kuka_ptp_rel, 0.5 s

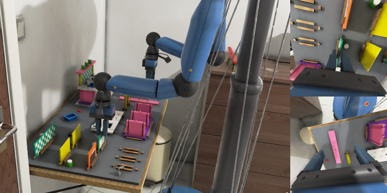R joints 10 -17 119 0 -102 -10, 327 -259 916, 0 0 -100, 0 100 0, 94. L joints 0 0 90 0 -91 -89, 436 215 845, 0 0 -100, 100 2 0, 18. Torso joints 801. Base. Camera 76 1354 1536, 15 -90 -40, -98 -20 7

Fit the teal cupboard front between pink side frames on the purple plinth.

L: GRIP(0.1)
